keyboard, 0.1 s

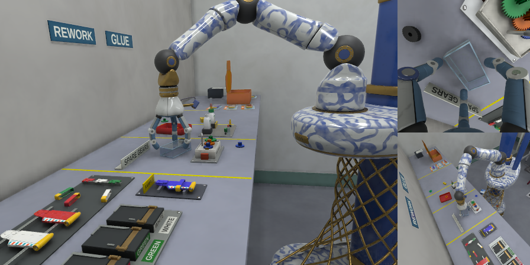R -97 245 856, 0 100 0, -7 0 -100, 87, tips 0 -52 146, 44 26 146, -45 26 147. Base. Camera 282, -1 25 97, 100 4 0

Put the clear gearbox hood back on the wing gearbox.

> f2
